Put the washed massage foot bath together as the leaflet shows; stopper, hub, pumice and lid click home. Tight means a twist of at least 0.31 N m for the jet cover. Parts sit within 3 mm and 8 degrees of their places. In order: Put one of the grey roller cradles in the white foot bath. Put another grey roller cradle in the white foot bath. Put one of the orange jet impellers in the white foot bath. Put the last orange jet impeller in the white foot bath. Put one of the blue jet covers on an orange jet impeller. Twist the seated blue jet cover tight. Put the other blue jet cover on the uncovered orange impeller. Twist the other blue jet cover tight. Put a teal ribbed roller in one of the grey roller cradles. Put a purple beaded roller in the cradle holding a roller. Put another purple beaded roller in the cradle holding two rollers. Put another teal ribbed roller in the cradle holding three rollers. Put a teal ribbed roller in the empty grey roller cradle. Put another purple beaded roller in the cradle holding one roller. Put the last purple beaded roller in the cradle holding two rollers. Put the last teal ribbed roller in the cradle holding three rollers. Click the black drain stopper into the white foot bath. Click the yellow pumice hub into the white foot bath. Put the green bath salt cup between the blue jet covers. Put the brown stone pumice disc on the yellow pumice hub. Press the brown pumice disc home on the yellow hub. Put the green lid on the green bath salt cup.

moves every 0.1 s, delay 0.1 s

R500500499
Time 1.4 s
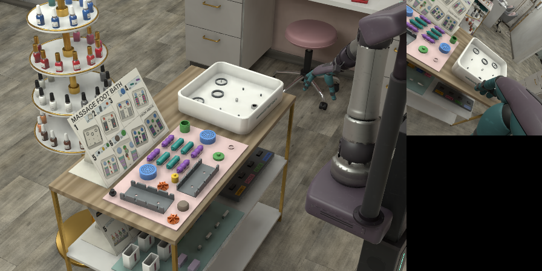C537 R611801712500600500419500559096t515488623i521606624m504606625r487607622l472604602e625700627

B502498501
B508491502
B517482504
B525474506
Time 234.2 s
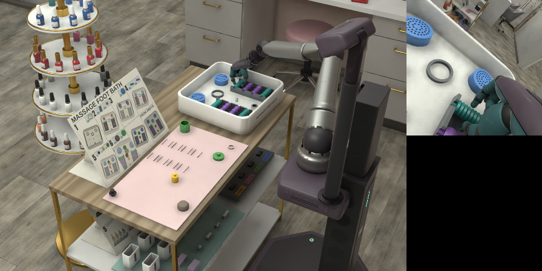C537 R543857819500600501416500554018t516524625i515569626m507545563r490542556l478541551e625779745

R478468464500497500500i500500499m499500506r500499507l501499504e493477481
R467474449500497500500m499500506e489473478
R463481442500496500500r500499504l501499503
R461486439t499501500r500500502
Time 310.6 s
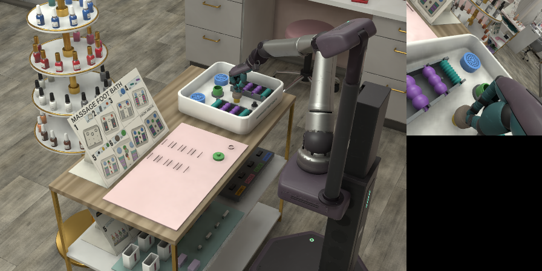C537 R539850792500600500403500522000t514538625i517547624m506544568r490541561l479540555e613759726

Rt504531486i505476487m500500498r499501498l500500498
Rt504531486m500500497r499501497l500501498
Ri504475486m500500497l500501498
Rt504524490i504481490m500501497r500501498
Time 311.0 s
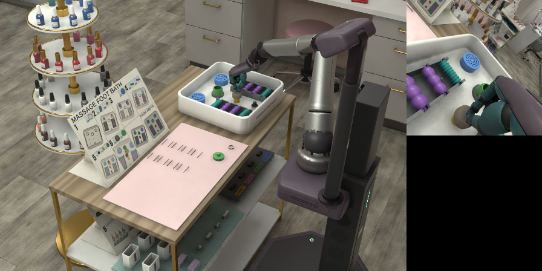C537 R539849793500600500403500522000t514539625i518547624m506544566r490542559l478541553e613759726

R500501500t504521492i503484493m500501499
R500499500t503508496i501497498m500500502r500500502l501500501
R500498500t501487500i498521503m500500506r500497504l501498503
R500496499t501473500i498531501m500500506r500499505l501498506
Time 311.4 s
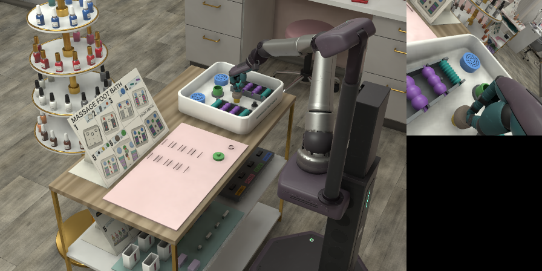C537 R539849793500600500403500522000t514538624i517548625m506545566r490542559l479541553e613759726

Ri498530501m500500506r500499503l500499503
R501496498t500484500i499518499m500500503r500500502l500500502
R501497499m500499503r500500502l500500502
R501497499m500499502r500500502
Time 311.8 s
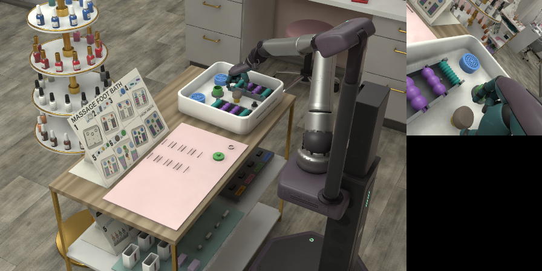C537 R539848793500600500403500522035t515513625i515581626m506544572r490540563l479540557e613759725

Rr500500502l500500502
Rr500500502
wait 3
R500500499
hold
hold
R501500499
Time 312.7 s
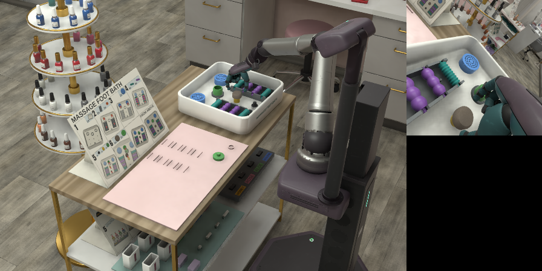C537 R539848793500600500403500522037t515511625i515582626m506543574r490540566l478539559e613759725

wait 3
R501500499
R501506499
R501513499
R501517499
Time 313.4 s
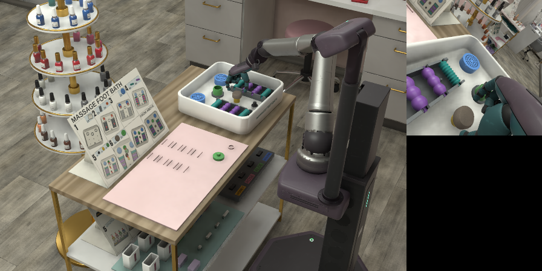C537 R539849793500600500403500522037t515511625i515582626m506543574r490540566l478539559e614759725

R501517499
R501512499
hold
hold
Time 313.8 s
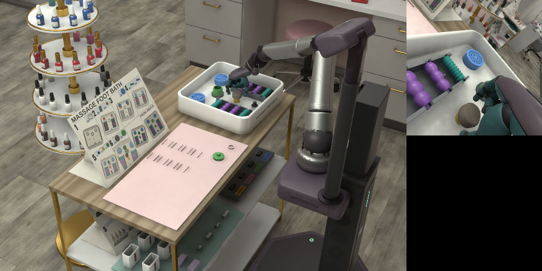C537 R539854792500600500403500522037t515511625i515582626m506543574r490540566l478539559e614761728

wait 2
Rt500504500i500496500
hold
Rt500504500i500495500
Rt500504500i500495500
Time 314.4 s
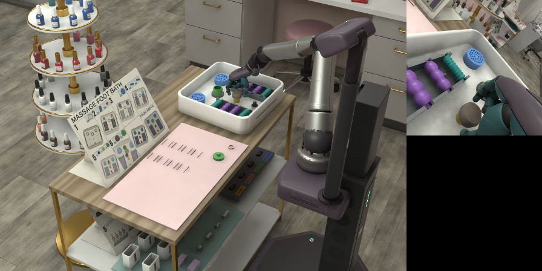C537 R539855793500600500403500522032t515514625i515579626m506543574r490540566l478539559e614761728

Rt500504500i500494500
Rt500504500i500494500
Rt500504500i500494500
Rt500505500i500497500
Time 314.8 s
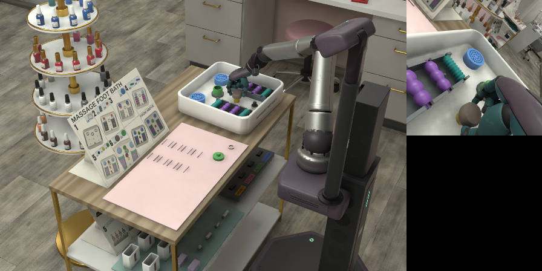C537 R539855793500600500403500522025t515518625i515573626m506543574r490540566l478539559e614761728

Rt500503499i500495499
Rt501510498i501488497m500500498r500500498l501500499
Rt501518496i502481495m500500497r500500497l501500497
Rt502520495i503479494m500500497r500500497
R501498499t501521495i503479494m500500497r500500497l501500497
R501497499m500500497r500500497
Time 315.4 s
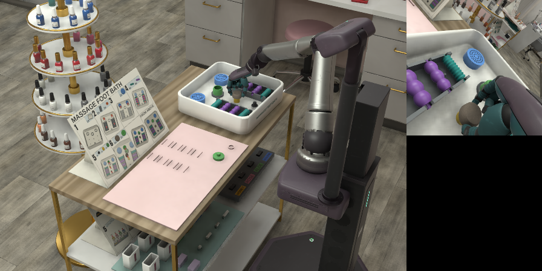C537 R539855793500600500403500522021t515521624i515570625m506543571r490540563l479540557e614761728

R501496498m500500497r500500497l500500498
Rm500500497r500500497l500500498
R501495499
Rm500500497r500501497l500501498
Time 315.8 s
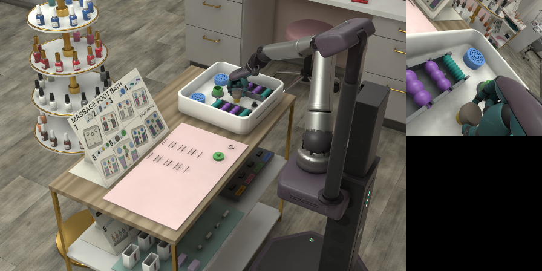C537 R539855792500600500403500522021t515521624i515571625m507544568r490540560l479540555e614761728

hold
R500496499
Rm500501498r500501499l500501499
hold
hold
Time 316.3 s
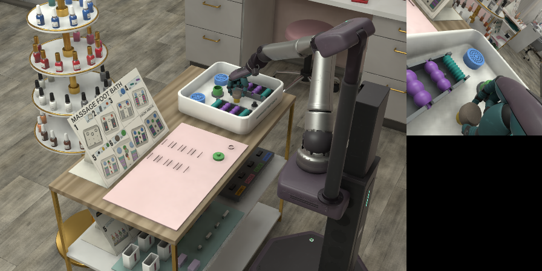C537 R539855792500600500403500522021t515521624i515571625m507544563r490541557l478541552e614761728

R501495499t501510498i502489498
Rt500501500i500501500m500499501
R501494499t500498500i500502500
R500493498t500496500i500503500
R500485497500501500500t500491500i500509500m500500503r500499502l500499502
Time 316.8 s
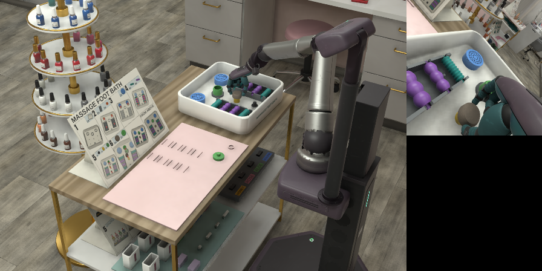C537 R540854792500600500403500522024t515520624i515573626m507544564r490542557l478541551e614760727

R499476493500503500500m500500506r500497503l500498504
R496471477500509500500t500496500i500505500m500500506r500499506l500499503
R492473457500516500500m500500506r500500504l501498503
R488481441500522500500m500500504r500500503l501499503
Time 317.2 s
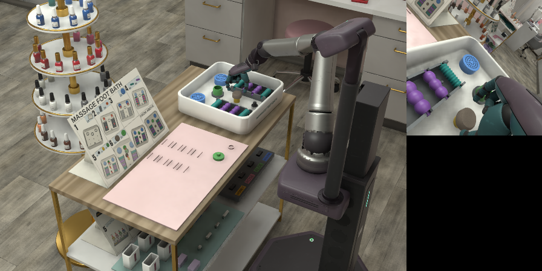C537 R539847789500600500404500528035t515512624i515582626m507543570r490540561l478540555e613757722

R487489432500525500500m500500503r500500502
R487495429500526500500r500500502l500500502
R487498429500525500500r500500502
R488499434500523500500l500500502
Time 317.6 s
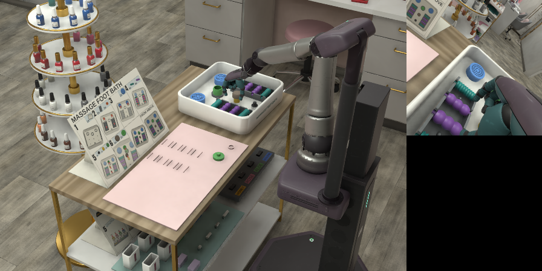C537 R534843768501600500415500552035t515512624i515582626m507543574r490540564l479539558e608748701

R489500439500522500500r500500501
R490501444500520501500
R490501447500520501500
R490501448500519501500
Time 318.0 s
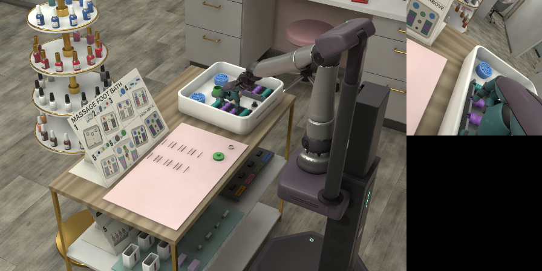C537 R529843748501600500429500571035t515512624i515582626m507543574r490540566l479539560e606745683

R489502447500520501500
R488504442500522500500
R487506438500524500500
R486507434500525501500
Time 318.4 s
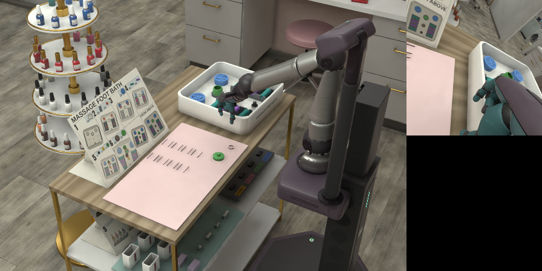C537 R525845731501600500447501585035t515512624i515582626m507543574r490540566l479539560e609744677

R486511434501526501500
R486516434501526501500
R488521442501524501500
R491525456500520501500
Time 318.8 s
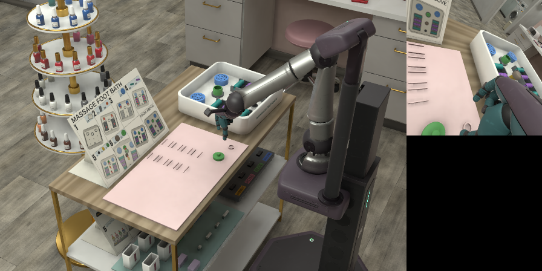C537 R520849710500600500472500596035t515512624i515582626m507543574r490540566l479539560e603745682

R495523472500514500500
R498515486
R500507494
hold
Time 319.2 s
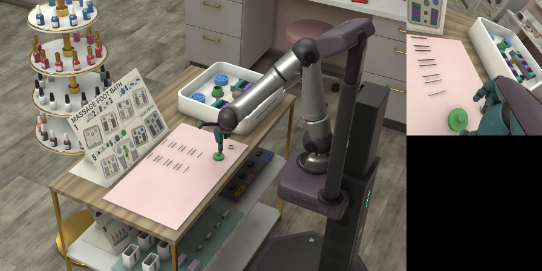C537 R517855700501600501487499599035t515512624i515582626m507543574r490540566l479539560e590747690

hold
R501500500
hold
R501502500t500511500i500490500
R501506500t500512500i500489500
R501511500t500502500i500498500
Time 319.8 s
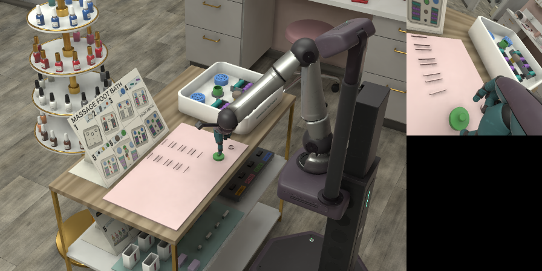C537 R517856700501600501487500599032t515515625i515579626m507543574r490540566l479539560e589748690

R501515500t501508498i501492498m500500499r500501499l500501499
R501517500t500501499i500495499m500500501r499500500l500501500
R501518501t501508499i501488498m500500499r500500499l500500499
R501515500t501513497i502485496m500500497r500500497l501500497
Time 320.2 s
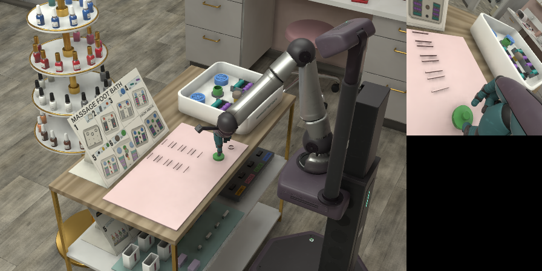C537 R517860700501600500487500599017t515524623i515569625m507543573r490540565l478539559e586749692

R501510500t500500501i500503501m500500501r500500501l501500501
hold
Ri498511503l500500502
Ri499503500
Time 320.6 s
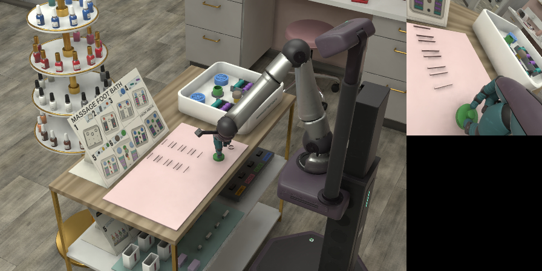C537 R517864700501600500487500599012t516527624i516567625m507543574r490540565l479539559e582750693

hold
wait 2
R502499501
R502499502
hold
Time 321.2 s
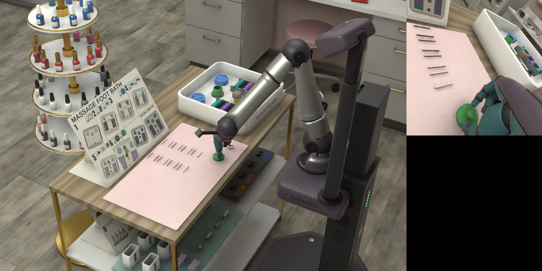C537 R517864700501600500487500599016t515525624i515570625m507543575r490540566l479539560e582750693

hold
hold
Rt500506500i500496500
hold
Rt500505500i500496500
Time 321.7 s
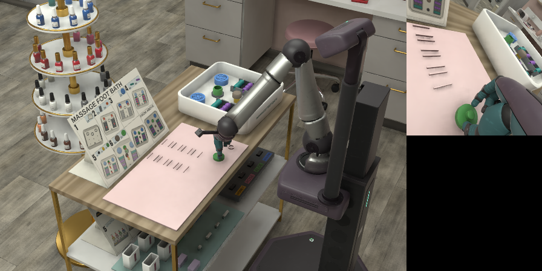C537 R517864700501600500487500599015t515526624i515569625m507543575r490540566l479539560e582750693

Rt499504500i500496500
Rt499504500i500496500
Rt500504500i501496500
Rt500505500i500496500
